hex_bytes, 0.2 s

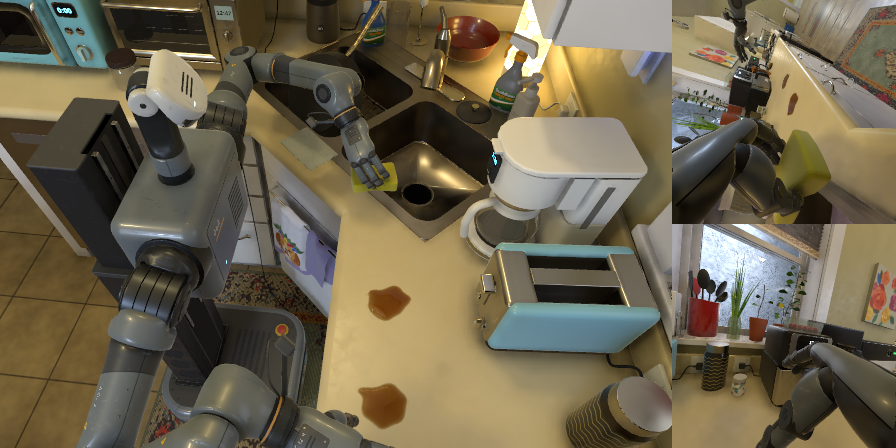R 63 694 145, 65 75 11, 62 -44 -65, 96, tips 17 -13 122, 29 106 123, 6 107 125, -18 107 121. L 94 816 778, 54 84 -5, -9 11 99, 48, tips 16 -12 124, 26 -77 125, 6 -75 125, -14 -67 121. Camera 1824, 0 79 61, 100 0 0

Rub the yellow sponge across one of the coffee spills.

6908CE7C67896A980A0008008008008008008008008008008008008008015DA85D8AB82193AA94800800800800800800800800800800800800
